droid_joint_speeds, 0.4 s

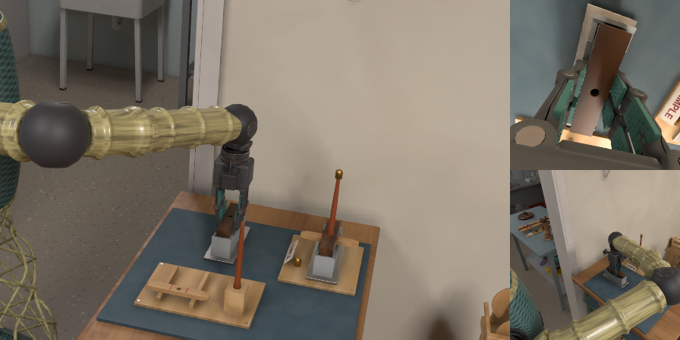R joints 103 9 75 92 102 76 -24, 697 187 83, 0 1 -100, 97 23 0, 29. Torso joints 567. Camera 1367 -1217 959, -36 82 -43, 89 44 8

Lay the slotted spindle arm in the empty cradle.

[0.00, 0.00, 0.00, 0.00, 0.00, 0.00, 0.00, 0.57, 0.000]
